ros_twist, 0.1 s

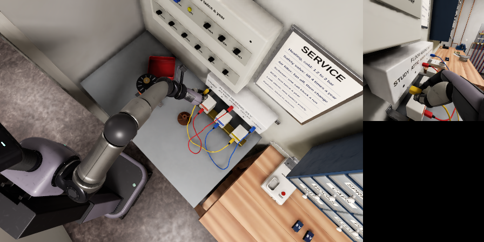R 613 -322 215, 67 -17 -72, -25 -97 0, 2, tips 12 30 105, 13 51 106, 6 38 53, -8 36 47. Base. Camera 232 -443 1154, 23 14 -96, 53 -85 1

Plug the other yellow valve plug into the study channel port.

twist: {linear: {x: 0.027, y: -0.011, z: 0.005}, angular: {x: 0.09, y: 0.37, z: -0.18}}
gripper: {position: 0.000}
thumb: {thumb_x: 0.000, thumb_y: 0.000, thumb_z: 0.000}
index: {index_x: 0.000, index_y: 0.000, index_z: 0.000}
middle: {middle_x: 0.000, middle_y: 0.000, middle_z: 0.000}
ring: {ring_x: 0.000, ring_y: 0.000, ring_z: 0.000}
cmd_vel: {linear: {x: 0.000, y: 0.000}, angular: {z: 0.00}}
